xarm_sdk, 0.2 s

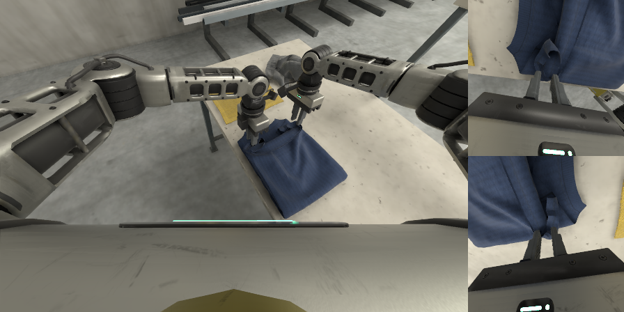R 508 -241 876, -13 -7 -99, 88 45 -15, 21. L 417 -63 877, -12 -7 -99, -88 -45 14, 21. Base. Head 0 62. Camera 104 0 1337, 47 0 -88, 0 -100 0
right.set_servo_cartesian([508.2, -240.5, 876.2, -171.5, 0.2, 117.0])
right.set_gripper_position(161)
left.set_servo_cartesian([417.1, -63.4, 877.0, 171.7, -0.4, -62.6])
left.set_gripper_position(163)
base.move(0.0, 0.0, 0.0)
head.move(-0.1, 62.0)

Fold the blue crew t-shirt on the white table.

right.set_servo_cartesian([475.9, -253.0, 875.3, -177.9, -0.3, 117.0])
right.set_gripper_position(130)
left.set_servo_cartesian([387.8, -82.3, 876.0, 178.4, -0.5, -62.7])
left.set_gripper_position(132)
base.move(0.1, 0.0, 0.0)
